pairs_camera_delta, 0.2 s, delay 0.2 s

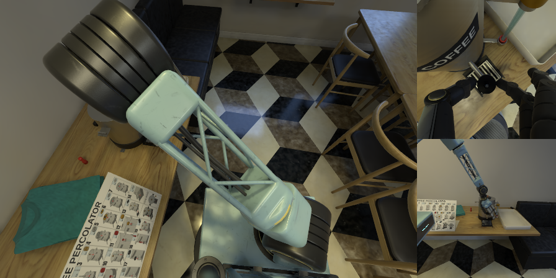R -299 -82 951, -19 23 96, 79 -55 29, 42, tips 0 -34 175, 30 95 176, 0 32 178, -30 98 176. Base. Camera 925, 0 -51 -86

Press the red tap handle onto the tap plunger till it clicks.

position x=+4 y=-7 z=-31 rotation rx=+0.0 ry=-0.1 rz=-0.2 grip=+2 thumb thumb_x=+0 thumb_y=+0 thumb_z=+1 index index_x=+0 index_y=+24 index_z=-15 middle middle_x=+0 middle_y=+0 middle_z=+0 ring ring_x=+0 ring_y=+22 ring_z=-15 | base forward=+0 left=+0 turn_left=+0.0
